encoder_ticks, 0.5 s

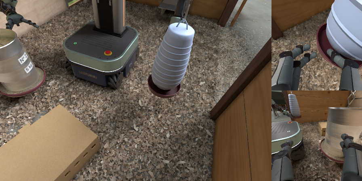R joints -21 41 48 -44 92 127, 245 -391 326, 41 89 -19, 91 -41 6, 126, tips 0 -75 146, 12 74 147, -12 74 147. L joints -58 37 86 81 24 82, 156 538 247, 68 33 -65, 58 -79 20, 35, tips 0 37 145, 12 -25 146, -12 -6 146. Torso joints 300. Camera 817 533 825, -62 -20 -76, -37 93 6
1808,2514,2598,1546,3095,3498,126,0,-75,146,12,74,147,-12,74,147,1387,2464,3023,2972,2324,2978,35,0,37,145,12,-25,146,-12,-6,146,300

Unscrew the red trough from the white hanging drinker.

1808,2514,2598,1547,3095,3498,126,0,-75,146,12,74,147,-12,74,147,1453,2297,3160,3460,2526,2518,35,0,38,145,12,-25,146,-12,-7,145,300
